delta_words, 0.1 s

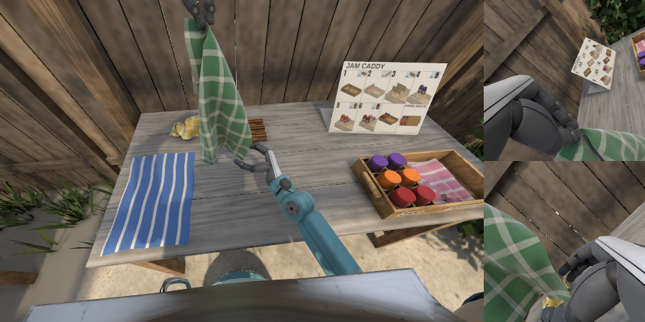R 0 422 346, -94 0 33, 33 0 94, 51, tips 15 14 124, 21 80 125, 4 80 125. L -63 88 380, 13 98 11, -75 17 -64, 0, tips 17 -36 124, 22 -50 125, 6 -47 125. Base. Camera 1395, 0 80 60, 100 0 0

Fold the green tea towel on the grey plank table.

R left 5 up 1 away 1 tipaway 0 open 1t500500500i500500500 L right 0 tipaway 0t502467484i497522489m499510494 B500500500
